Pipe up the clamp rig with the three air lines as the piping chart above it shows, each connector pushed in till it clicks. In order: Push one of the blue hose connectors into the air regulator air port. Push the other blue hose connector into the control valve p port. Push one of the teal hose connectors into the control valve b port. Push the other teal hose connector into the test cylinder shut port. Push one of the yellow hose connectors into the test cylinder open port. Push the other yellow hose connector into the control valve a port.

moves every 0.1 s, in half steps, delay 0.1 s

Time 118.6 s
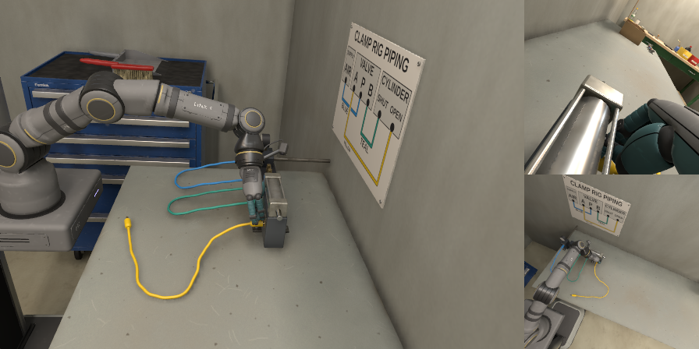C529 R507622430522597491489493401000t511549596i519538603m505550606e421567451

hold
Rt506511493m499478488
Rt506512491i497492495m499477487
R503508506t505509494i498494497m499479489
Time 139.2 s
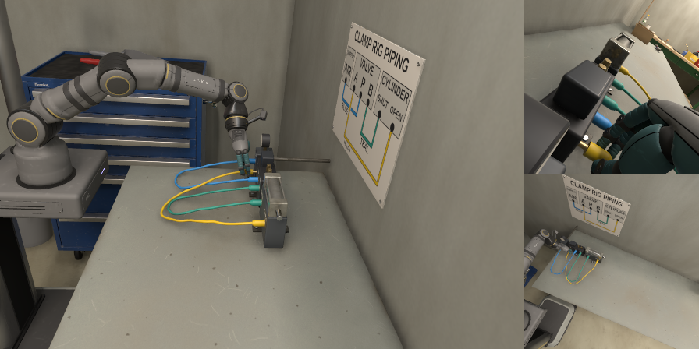C529 R497625489521597493498493400009t512527604i519548605m505549605e413566491

R510500503t507540475i497477488
R512500502i497478488
R514502503m498480488
R516500504
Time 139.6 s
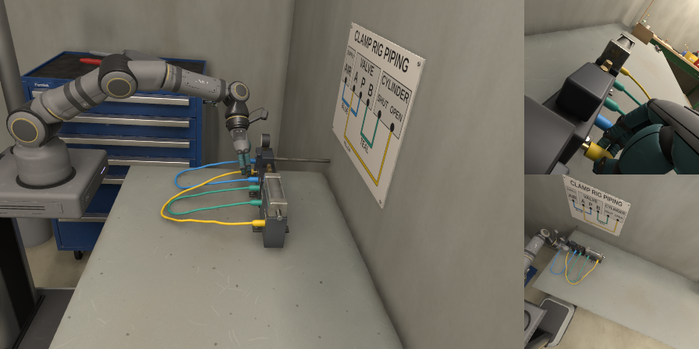C529 R498625489521598493497493400007t511529603i520548605m505549605e414567492

R517502507t508540475i495477489m498478487
R514502508
R516502509
R519502510i494476487m498476486
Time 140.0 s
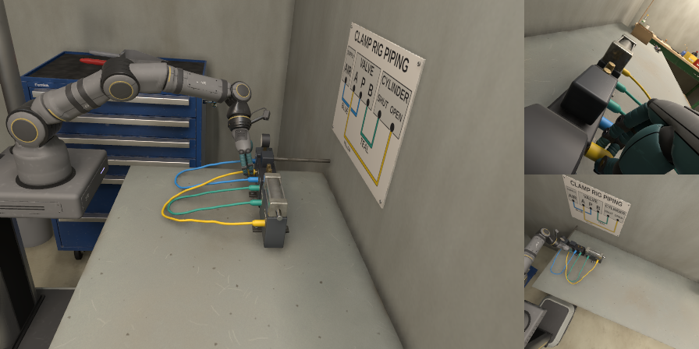C529 R499624489521598493497493400007t511529603i520548606m506550606e415569493

R521504511
R523504512
R525504513
hold
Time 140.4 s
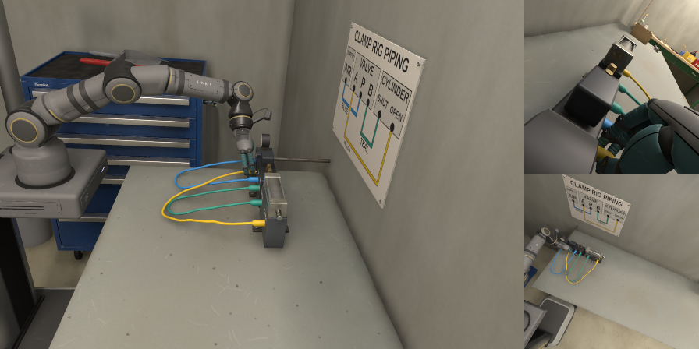C529 R500624490520598492496493400007t509530603i521548606m505550606e416571494

hold
hold
hold
R507504504t510531484i495482492m499480489
R501500498t503511497i498494498m500492497
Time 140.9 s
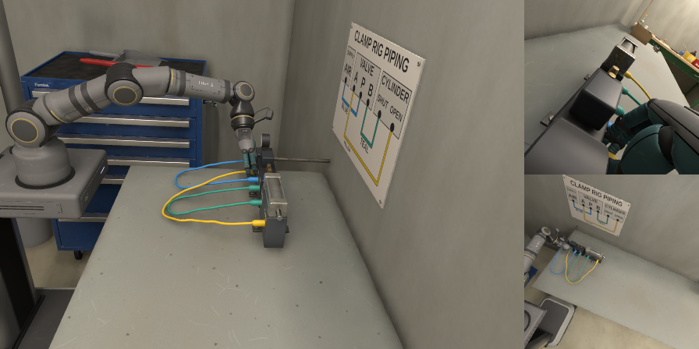C529 R501624490521597492496493400006t505531602i521548606m505551607e417573495

R501500498t500499500i499501500m500501500
R500500500i499502500
R494502499500494500500t501499500i500502500m499502500e494486486
R487504500497490501500t501499500i500502500m499502500
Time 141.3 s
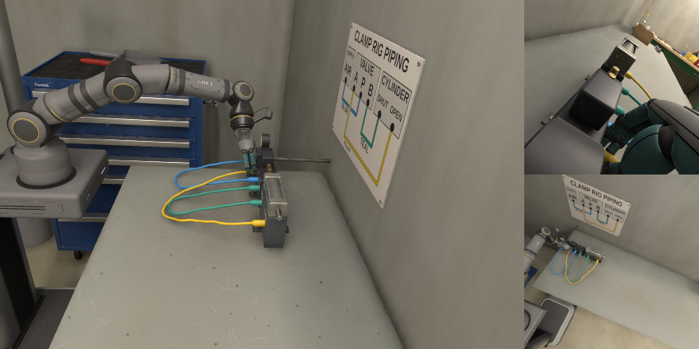C529 R501624490521597493497493400010t504528603i521550606m505553608e416570493

R480506499496488500500t502495500i500506500m500505499
R479506498494486499500t505492500i499508499m500505498
R483504498t506494501i499506499m501502498
Rt505498501i499502499
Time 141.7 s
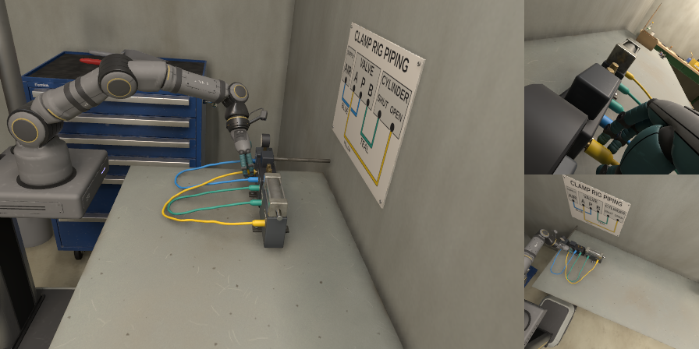C529 R498625490522597492503491400019t507524603i521555606m505557607e413566491

hold
Ri500499500m500499500
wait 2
Rt501504501i500496501m500495500
Rm500495500
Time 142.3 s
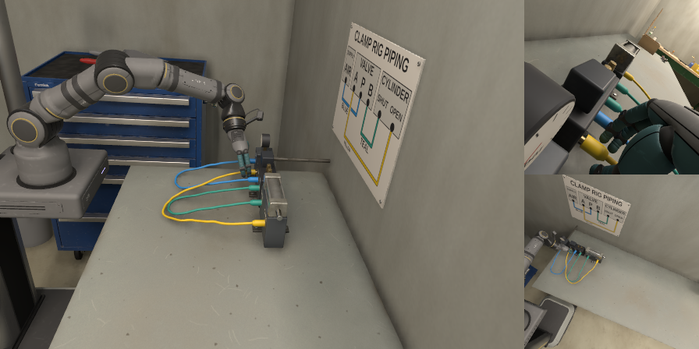C529 R497625490522597491506490401022t512522604i520557605m505557605e412564490

Rt501504500i500495500m500494500
Rt500505500i500493500m500494500
Rt500505500i500493500m500494500
Rt500505500i500498500m500494500
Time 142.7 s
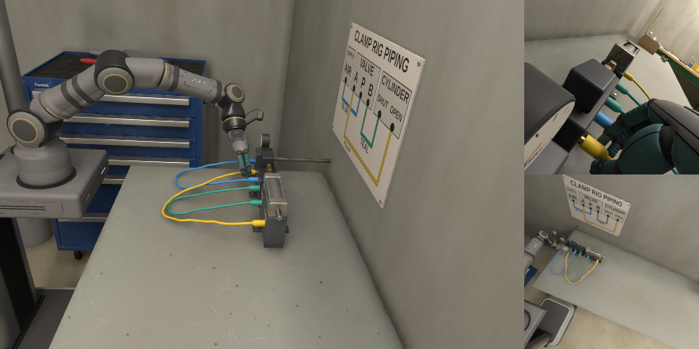C529 R497625490522597491505490401011t513527605i521551606m505549606e412564490

Rt500500499m500494500
Rt500500499i499500499m500493499
Rt501510497i499492498m500495497
Rt503525491i497486495m499490493
